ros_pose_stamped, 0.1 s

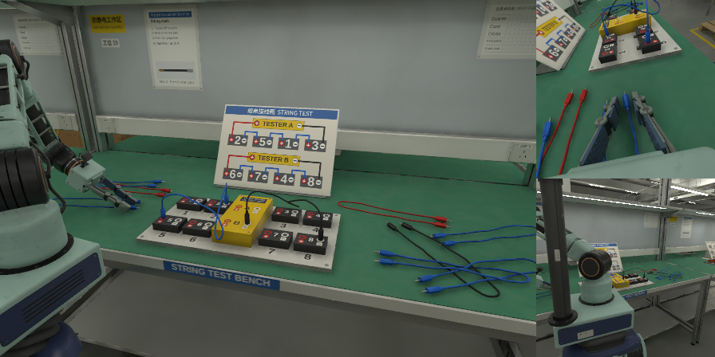R 434 157 872, 17 -80 -57, -98 -21 0, 28. Base. Camera -326 -640 1357, 86 35 -37, 37 -93 -1
pose: {position: {x: 0.4339, y: 0.1567, z: 0.8721}, orientation: {x: 0.689, y: -0.557, z: 0.362, w: 0.291}}
gripper: {position: 0.0282}
base: {forward: 0.0000, left: 0.0000, turn_left: 0.000}

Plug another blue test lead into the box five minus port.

pose: {position: {x: 0.4339, y: 0.1567, z: 0.8701}, orientation: {x: 0.691, y: -0.557, z: 0.358, w: 0.291}}
gripper: {position: 0.0182}
base: {forward: -0.0001, left: -0.0001, turn_left: 0.000}
